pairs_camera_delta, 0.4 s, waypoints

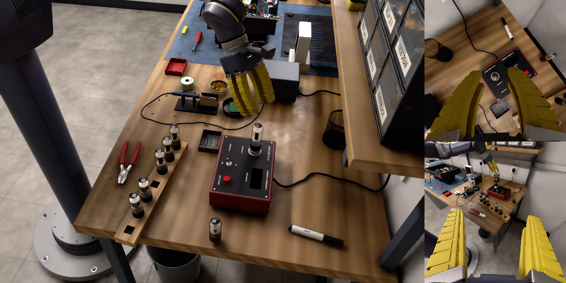R -482 16 616, 85 -3 52, 37 74 -56, 110. L 117 -89 893, 38 86 34, -64 51 -58, 51. Camera 1609, 0 -70 -72

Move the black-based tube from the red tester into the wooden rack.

R: position x=+0 y=+0 z=+0 rotation rx=+0.0 ry=+0.0 rz=-0.1 grip=+1 | L: position x=+8 y=+67 z=+53 rotation rx=+5.8 ry=-3.5 rz=-0.9 grip=-1
